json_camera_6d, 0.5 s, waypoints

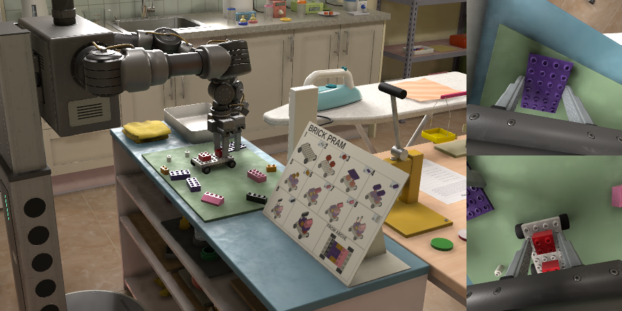R -41 -17 2104, 0 93 38, 52 32 -79, 43. L -9 -38 2262, 0 93 38, 63 30 -72, 63. Base. Camera 842, 0 -93 -38
{"right": {"position": [-0.041, -0.017, 2.104], "rotation": [0.854, -0.195, 0.481, 0.520, 0.323, -0.791], "gripper": 0.043}, "left": {"position": [-0.009, -0.038, 2.262], "rotation": [0.778, -0.237, 0.582, 0.628, 0.296, -0.720], "gripper": 0.063}, "base": [0.000, 0.000, 0.000]}

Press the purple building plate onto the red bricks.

{"right": {"position": [-0.044, -0.043, 2.084], "rotation": [0.904, -0.160, 0.396, 0.427, 0.342, -0.837], "gripper": 0.043}, "left": {"position": [-0.009, -0.038, 2.262], "rotation": [0.778, -0.237, 0.581, 0.628, 0.295, -0.720], "gripper": 0.051}, "base": [0.000, 0.000, 0.000]}
